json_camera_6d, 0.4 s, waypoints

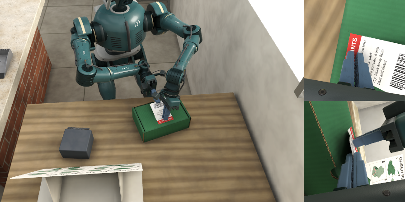R 27 2 1239, 37 82 -43, 8 -49 -87, 1. L 62 72 1188, -16 83 53, -37 -55 75, 4. Base. Camera 1061, 2 -63 -77
{"right": {"position": [0.027, 0.002, 1.239], "rotation": [0.927, -0.284, 0.247, 0.080, -0.491, -0.867], "gripper": 0.001}, "left": {"position": [0.062, 0.072, 1.188], "rotation": [-0.916, 0.072, -0.395, -0.367, -0.548, 0.752], "gripper": 0.004}, "base": [0.000, 0.000, 0.000]}

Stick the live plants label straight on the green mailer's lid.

{"right": {"position": [0.009, -0.026, 1.249], "rotation": [0.927, -0.283, 0.246, 0.092, -0.465, -0.881], "gripper": 0.015}, "left": {"position": [0.061, 0.077, 1.194], "rotation": [-0.916, 0.072, -0.394, -0.365, -0.552, 0.750], "gripper": 0.007}, "base": [0.000, 0.000, 0.000]}
